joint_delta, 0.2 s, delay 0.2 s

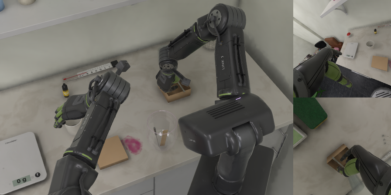R joints -29 130 -21 104 101 -35 -37, 314 -578 958, -29 -71 -64, 47 48 -74, 9, tips 15 30 124, 16 64 126, 7 44 74, -10 40 66, -21 39 59. L joints 132 9 -91 93 95 -90 84, 423 -60 1275, 0 0 -100, -100 0 0, 96, tips 15 12 123, 21 -106 124, 4 -106 125, -13 -107 122, -28 -104 102. Torso joints 473. Camera 16 501 2148, 25 -61 -75, -93 -37 -1

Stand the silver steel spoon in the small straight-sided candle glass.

R487489501490491507500499t500500500i500500500r500500500l500500500
